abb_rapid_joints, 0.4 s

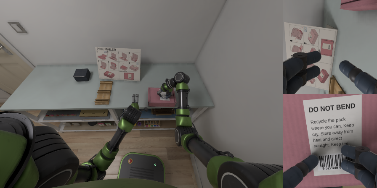R joints -3 24 90 43 -106 101, 606 -116 884, 7 2 -100, 9 -100 -1, 31, tips 0 -25 145, 12 24 147, -12 23 146. L joints -31 -12 133 -17 -96 30, 501 96 959, 94 8 -34, -34 -3 -94, 26, tips 0 22 146, 12 -21 147, -12 -21 146. Torso joints 590. Base. Head 7 54. Camera 105 9 1586, 58 7 -81, 12 -99 0
T_ROB_R: MoveAbsJ [-3.3,23.9,89.6,42.8,-105.6,101.3], vmax, fine, tool0;
T_ROB_R: g_MoveTo 30.9;
T_ROB_R: Set_thumb [0.0,-24.8,145.4];
T_ROB_R: Set_index [11.5,23.9,146.6];
T_ROB_R: Set_middle [-11.5,22.6,146.1];
T_ROB_L: MoveAbsJ [-31.0,-11.7,132.9,-17.2,-95.8,30.4], vmax, fine, tool0;
T_ROB_L: g_MoveTo 25.6;
T_ROB_L: Set_thumb [0.0,22.0,145.8];
T_ROB_L: Set_index [11.5,-20.7,146.7];
T_ROB_L: Set_middle [-11.5,-20.6,146.1];
Set_torso [589.9];
Set_base [0.0,0.0,0.0];
Set_head [6.9,54.3];

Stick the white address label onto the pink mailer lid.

T_ROB_R: MoveAbsJ [-3.2,24.4,91.1,43.3,-106.9,102.4], vmax, fine, tool0;
T_ROB_R: g_MoveTo 32.5;
T_ROB_R: Set_thumb [0.0,-25.2,145.9];
T_ROB_R: Set_index [11.5,24.1,146.7];
T_ROB_R: Set_middle [-11.5,24.6,146.8];
T_ROB_L: MoveAbsJ [-31.1,-11.8,133.1,-17.3,-95.8,30.5], vmax, fine, tool0;
T_ROB_L: Set_thumb [0.0,21.3,145.5];
T_ROB_L: Set_index [11.5,-20.8,146.3];
T_ROB_L: Set_middle [-11.5,-20.7,146.0];
Set_base [0.1,0.1,0.0];
Set_head [6.8,54.3];
